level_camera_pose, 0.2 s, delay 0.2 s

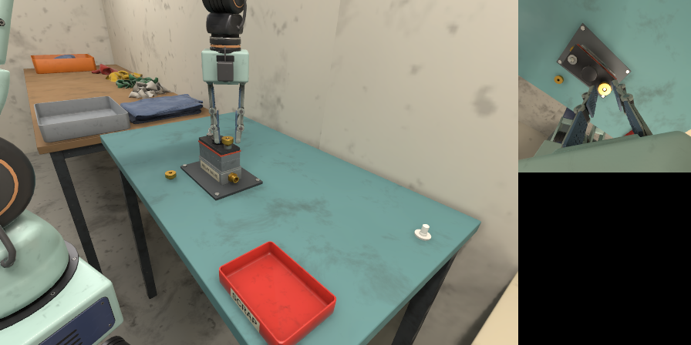R -68 234 630, 0 100 0, 100 0 8, 35. Base. Camera 1220, 1 47 88, 100 -3 0
R483558408500600500600500508035 B500500500

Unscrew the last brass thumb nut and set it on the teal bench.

R483558407500600500574500567021
